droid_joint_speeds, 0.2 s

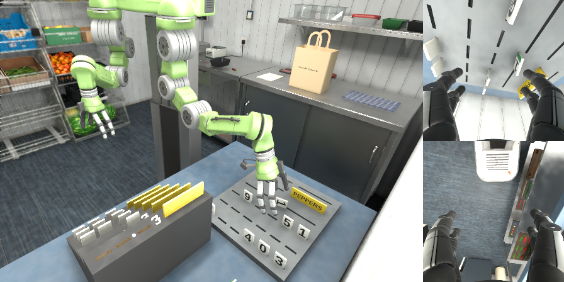R joints -32 -58 96 80 105 165 47, 314 -48 162, 0 0 -100, 0 100 0, 126, tips 18 -74 147, 18 74 147, -18 74 147, -18 -74 147. L joints 73 -11 66 57 28 -111 -35, 194 697 108, -3 37 -93, -100 -8 0, 107, tips 19 61 147, 18 -63 147, -18 -63 147, -18 63 147. Torso joints 763. Base. Camera 814 840 678, -72 -46 -52, -56 83 4

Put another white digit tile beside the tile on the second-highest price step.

[0.00, 0.00, 0.00, 0.00, 0.00, 0.00, 0.00, 0.00, 0.000, 0.000, 0.000, 0.000, 0.000, 0.000, 0.000, 0.000, 0.000, 0.000, 0.000, 0.000, 0.14, 0.28, -0.03, -0.33, 0.24, -0.22, -0.01, 0.26, 0.000, -0.018, -0.001, 0.000, 0.037, 0.000, 0.000, 0.038, 0.001, 0.000, -0.038, 0.001, 0.000, 0.000, 0.000, 0.00]
